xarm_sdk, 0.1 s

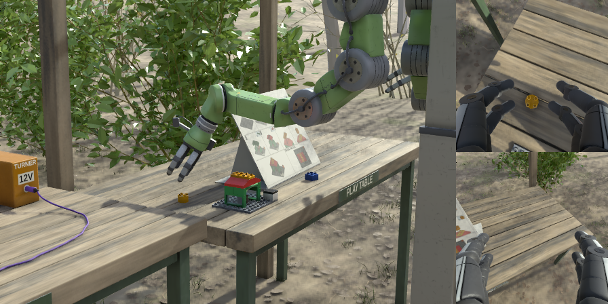R 354 -618 288, 77 -26 -58, -31 -95 1, 126, tips 18 -74 147, 18 74 147, -18 74 147, -18 -74 147. L 618 251 92, 44 25 -86, 49 -87 0, 64, tips 18 45 147, 18 -35 147, -18 -35 147, -18 35 147. Base. Camera -782 1722 585, 62 -75 -21, -77 -64 0
right.set_servo_cartesian([354.1, -617.7, 287.6, 178.6, -54.7, -16.9])
right.set_gripper_position(850)
right.move_thumb(18.4, -73.9, 146.7)
right.move_index(18.4, 73.7, 146.7)
right.move_middle(-18.4, 73.7, 146.7)
right.move_ring(-18.4, -73.7, 146.7)
left.set_servo_cartesian([617.7, 250.7, 91.6, -179.7, -30.4, 29.2])
left.set_gripper_position(432)
left.move_thumb(18.3, 44.6, 146.8)
left.move_index(18.4, -35.5, 146.8)
left.move_middle(-18.4, -35.3, 146.6)
left.move_ring(-18.4, 35.0, 146.5)
base.move(0.0, 0.0, 0.0)

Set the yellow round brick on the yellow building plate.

right.set_servo_cartesian([353.8, -617.9, 287.5, 178.6, -54.7, -16.9])
right.move_index(18.4, 73.6, 146.7)
right.move_middle(-18.4, 73.6, 146.7)
right.move_ring(-18.4, -73.6, 146.7)
left.set_servo_cartesian([618.8, 251.5, 78.0, -180.0, -31.0, 30.0])
left.set_gripper_position(352)
left.move_thumb(18.3, 35.6, 146.8)
left.move_index(18.4, -30.5, 146.8)
left.move_middle(-18.4, -30.3, 146.6)
left.move_ring(-18.4, 31.0, 146.5)
base.move(0.1, 0.0, 0.0)
